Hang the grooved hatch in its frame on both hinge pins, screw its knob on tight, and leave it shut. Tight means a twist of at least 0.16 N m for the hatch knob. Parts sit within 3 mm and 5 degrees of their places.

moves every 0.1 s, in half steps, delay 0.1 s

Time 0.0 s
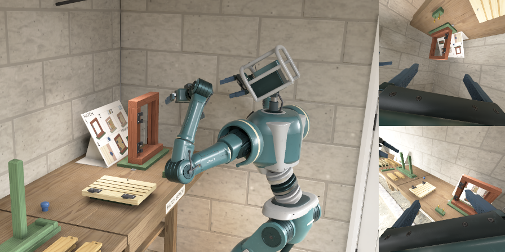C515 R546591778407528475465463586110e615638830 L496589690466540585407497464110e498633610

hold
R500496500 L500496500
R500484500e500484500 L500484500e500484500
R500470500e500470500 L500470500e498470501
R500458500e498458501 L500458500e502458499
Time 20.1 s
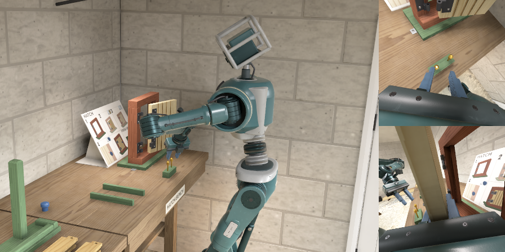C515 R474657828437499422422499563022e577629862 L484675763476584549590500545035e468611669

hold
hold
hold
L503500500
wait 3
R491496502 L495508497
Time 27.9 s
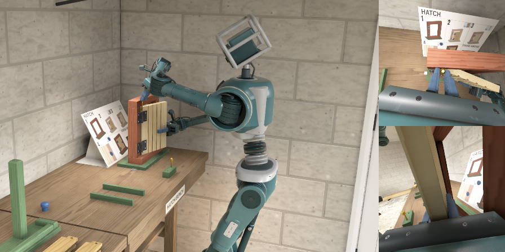C515 R461661831438499421421501562022e563635857 L444612799452584524544499590013e474578712

L502508499
hold
hold
hold
L502508499
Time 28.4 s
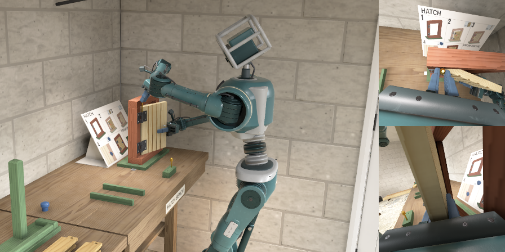C515 R461661831438499421421501562022e563635857 L444614799452584524544499590013e473578712

L502516499
L502524499
L502528499
L502530499
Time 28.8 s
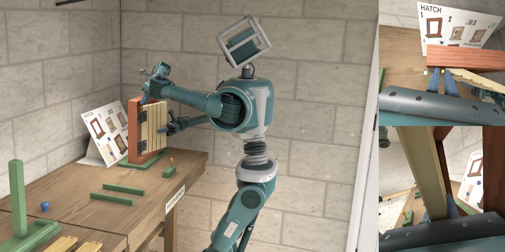C515 R461661831438499421421501562022e563635857 L444617799452584524545500590013e473580712

L503532500
L503532500
L502528499e498508501
L502520499
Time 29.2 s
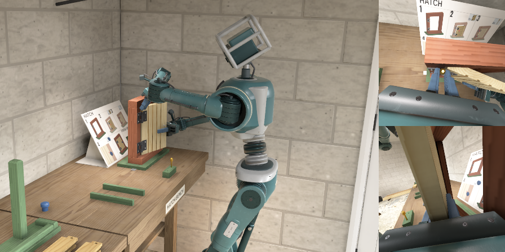C515 R461661831438499421421501562022e563635857 L444624799452584524544500590013e472584712

L502512499
L502508499
hold
hold
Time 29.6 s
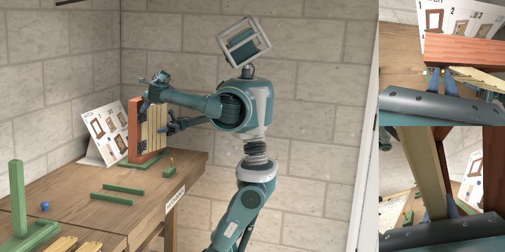C515 R461661831438499421421501562022e564635857 L443628799452584524544500590013e472585711

hold
R500498500500500500512 L502498499500500500510
L502498499500500500509
hold
hold
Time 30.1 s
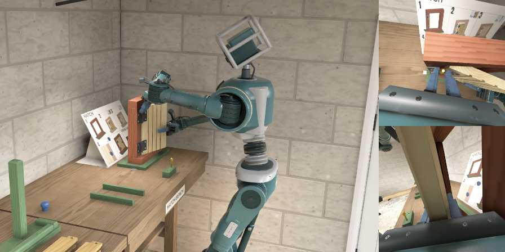C515 R461660831438499421421500562028e563635857 L444628799452584524544500590018e472585711

R503504503 L500500500
R508502509 L504496499
R516500518 L507490496500500500504
R526500533 L515480493
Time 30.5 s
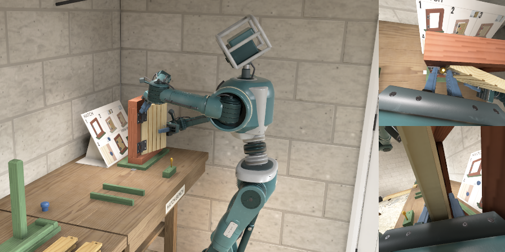C515 R462661832438499421421501562034e564635858 L444627799452584524544500590022e472585711

R534502542 L526476488500502500507
R537502545 L541488477500506500500
R538502544500500500495 L552506471501512502500
R540500540 L559536464503520503500e484512451
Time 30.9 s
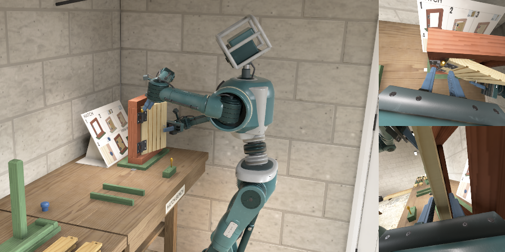C515 R468661839438499421421501562034e568633859 L448624797452584525546500589030e471583708

R543500529500502500483e530480513 L564564461504526505500e483526443
R548502509502508496500 L565578456505530503500e483538441
R543502489505516493494 L570582455505532503503
R519506473508534485500 L571582454504532505500
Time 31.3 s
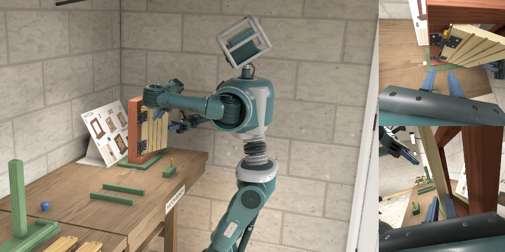C515 R478661846436500423423501564015e576628862 L463636788455582537562499579030e467588696

R492510470511550480500 L570582455504530505500
R481514472515558474500 L567582455504530505500
R479514473516560473500 L565580456503530503500e501548459
R481516472515558474500 L562578462503530503500e504548462
